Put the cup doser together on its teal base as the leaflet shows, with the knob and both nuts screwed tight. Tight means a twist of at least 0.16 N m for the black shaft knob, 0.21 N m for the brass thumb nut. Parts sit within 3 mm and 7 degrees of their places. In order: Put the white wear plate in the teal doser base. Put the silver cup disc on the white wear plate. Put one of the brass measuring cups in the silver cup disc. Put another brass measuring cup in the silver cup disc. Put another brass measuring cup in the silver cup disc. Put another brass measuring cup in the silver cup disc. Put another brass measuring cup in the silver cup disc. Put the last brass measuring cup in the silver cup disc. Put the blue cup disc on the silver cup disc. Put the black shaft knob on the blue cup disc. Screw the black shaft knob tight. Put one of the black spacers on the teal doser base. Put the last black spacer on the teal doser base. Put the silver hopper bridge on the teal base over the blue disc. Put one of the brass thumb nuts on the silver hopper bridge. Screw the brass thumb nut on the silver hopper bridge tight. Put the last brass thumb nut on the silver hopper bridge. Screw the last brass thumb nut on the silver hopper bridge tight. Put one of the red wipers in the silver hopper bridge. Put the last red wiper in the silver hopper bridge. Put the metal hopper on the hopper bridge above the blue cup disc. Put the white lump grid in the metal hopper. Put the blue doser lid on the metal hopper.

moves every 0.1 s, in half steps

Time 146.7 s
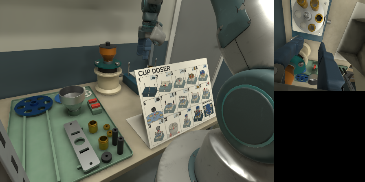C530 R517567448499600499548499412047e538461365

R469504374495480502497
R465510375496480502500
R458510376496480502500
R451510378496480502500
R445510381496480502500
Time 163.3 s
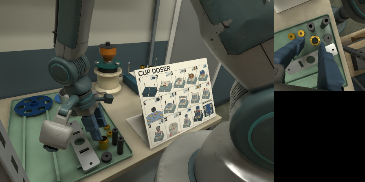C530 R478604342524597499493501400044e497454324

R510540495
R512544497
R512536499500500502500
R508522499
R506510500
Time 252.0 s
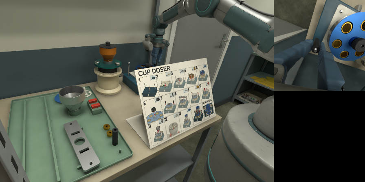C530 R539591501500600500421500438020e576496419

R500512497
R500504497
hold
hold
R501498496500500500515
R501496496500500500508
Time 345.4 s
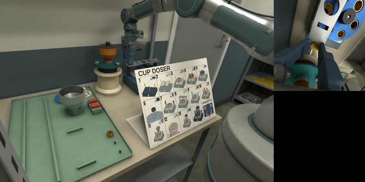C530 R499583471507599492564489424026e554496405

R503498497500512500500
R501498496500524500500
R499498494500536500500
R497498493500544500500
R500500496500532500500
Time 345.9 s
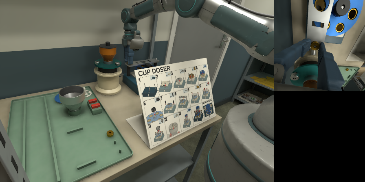C530 R498583470505599490540489409026e554496405

hold
hold
R503500497500502500515
R503500497500502500509
hold
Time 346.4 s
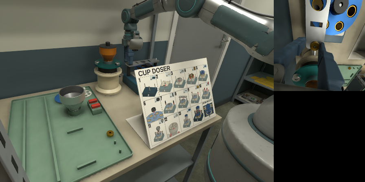C530 R498583470505599490539489409041e554496405

hold
R503496499
hold
R503496499500496500500
R507496499500478500500
R510496498500458500500
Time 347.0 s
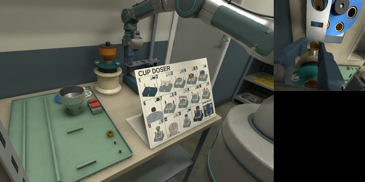C530 R498583470505599490545489411035e554496405

R512496499500436500500
R512496503500422500500
R511496506502416501500
R508498509501418501500
R504498507500428500500
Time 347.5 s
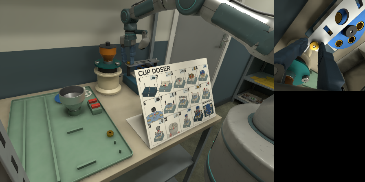C530 R500583472509599496591490459035e554494404

R501500506500444500465
R501498504500468500500
hold
R502498500
hold
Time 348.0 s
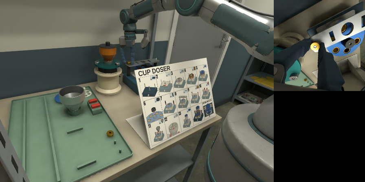C530 R500583473511599498598489485026e553495404

R502498498500510500500
R502498498500522500500
R501498494500536500500
R500498492500546500500
R499498490500552500500
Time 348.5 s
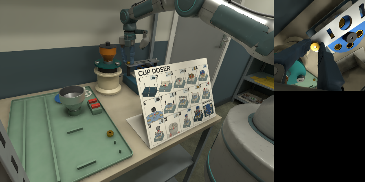C530 R500583472510599496592489463026e553496404

R499498492500554500500
R499498494500554500500
R498498494500554500500
R497498492500554500500
R496498493500552500500
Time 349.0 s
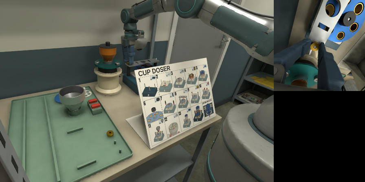C530 R499583471507599492564489424026e553496405

R498500493500550500500
R497500493502552501500
R498500496500554500500
R497500497500550500500
R499500496500532500500
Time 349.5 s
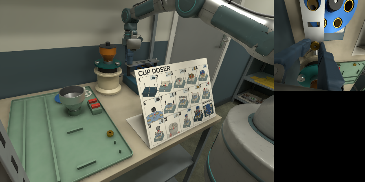C530 R497583470503599490523489403027e554496405

hold
hold
R502498498498512500500
R501498496500526500500
R498498498500538500500
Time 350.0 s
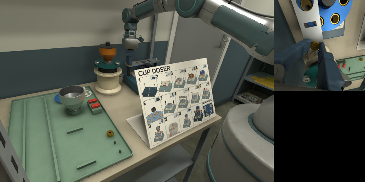C530 R497583470502599489509489401026e554495405

R498498498500542502500
R500498496500530502500
hold
hold
hold
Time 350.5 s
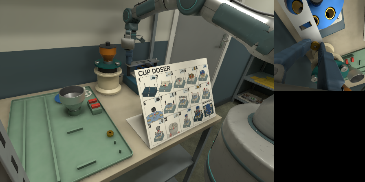C530 R496583470499599490489490401026e555494405

R504498496498502498514
R504496496500502498509
R504496496500502500500
R504496498
hold
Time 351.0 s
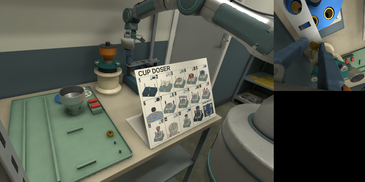C530 R496583470499599489488489401035e555494405

hold
hold
hold
R502480498
R502458496
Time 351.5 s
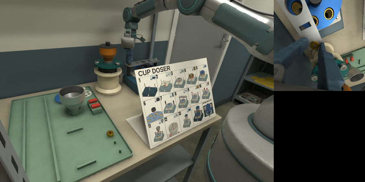C530 R496581470499599489488489401035e555494405

R502426496
R503404492
R500402466
R496420432500498500505
R492458398
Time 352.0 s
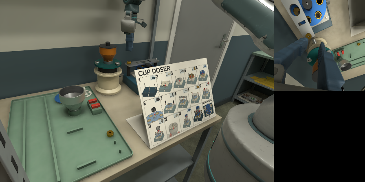C530 R495560461498599490489490401035e557479398

R490494378
R491514370500494498500
R491514370500488500497
R491512370500480500500
R491512370502474498500
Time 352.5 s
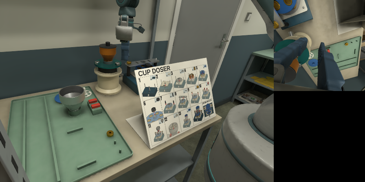C530 R492564427500600491499491400037e559460379

R490512370502468498500
R491514372502464498500
R493514373500462498500
R494514372500462498500
R493512371500462498500
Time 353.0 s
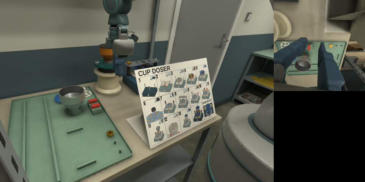C530 R489569389505600495535493407037e557451358

R491512372501464496500
R490516374500462496500
R493528378500460496500
R495556397499458497500
R498586422498456496500
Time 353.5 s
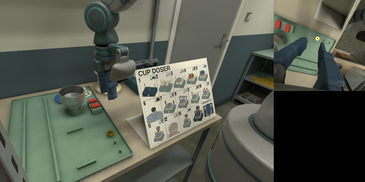C530 R486578362510599499564493423037e552452347

R501608460498458496500
R502614486498464496500
R504600499497474497500
R506578501499482498500
R507550500500490500500
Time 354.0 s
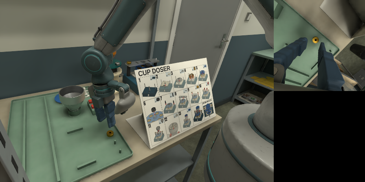C530 R487605359514599501582489443037e536467346

R507530500
R504512499
hold
hold
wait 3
R504498502
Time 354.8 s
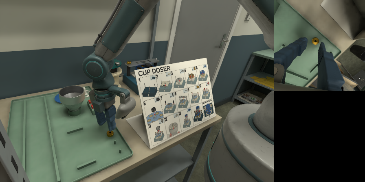C530 R487607359514599501582489443037e536468346

hold
R503496501
hold
hold
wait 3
R504512499
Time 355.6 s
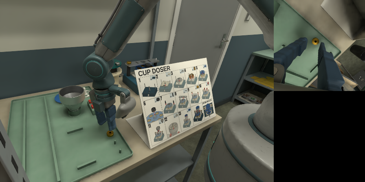C530 R487607359514599501582489443037e536468347

R507526500
R510540500
R510544500
R509536499
R504522499
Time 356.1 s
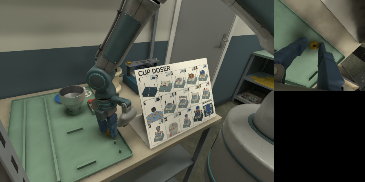C530 R488617359514599501582489443037e532474347

R503510501
hold
hold
R502496499498500501463
hold
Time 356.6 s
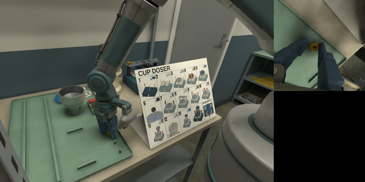C530 R488618359514599500582489443028e531475348

hold
R503498501
R503496501
R503484501
R502468499
